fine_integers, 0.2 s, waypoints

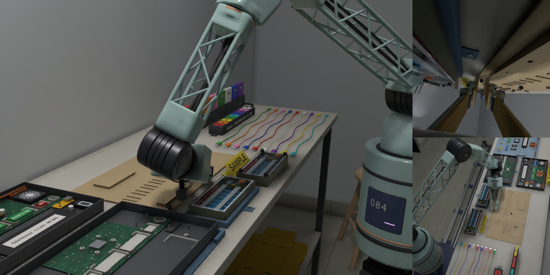R 640 -256 851, -72 -55 -43, 61 -79 0, 19. Base. Camera 1403 696 1299, -61 -74 -28, -78 63 2
63996,-25558,85056,22787,7724,-14331,1868,0,0,0

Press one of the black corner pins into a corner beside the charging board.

64034,-25567,85023,22812,7745,-14279,1867,-6,-5,0
